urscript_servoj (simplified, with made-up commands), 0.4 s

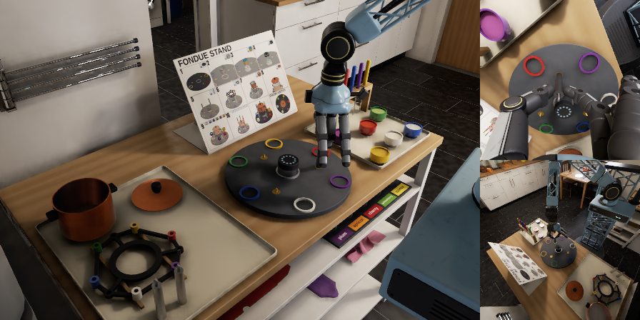R joints 72 56 58 121 -70 48 -107, 553 -249 111, 1 1 -100, -73 68 0, 11, tips 0 -21 175, 30 114 166, 0 14 176, -30 115 165. Torso joints 644. Camera 71 637 727, 55 -61 -57, -74 -67 0
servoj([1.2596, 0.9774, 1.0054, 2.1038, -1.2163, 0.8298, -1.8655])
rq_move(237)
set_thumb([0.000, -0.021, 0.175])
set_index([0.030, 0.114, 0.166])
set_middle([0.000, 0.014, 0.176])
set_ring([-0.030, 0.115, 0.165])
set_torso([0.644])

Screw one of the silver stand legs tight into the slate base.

servoj([1.1919, 0.8954, 0.9040, 2.1095, -1.1248, 0.7350, -1.2159])
rq_move(255)
set_thumb([0.000, 0.003, 0.164])
set_index([0.030, 0.108, 0.171])
set_middle([0.000, -0.017, 0.159])
set_ring([-0.030, 0.102, 0.173])
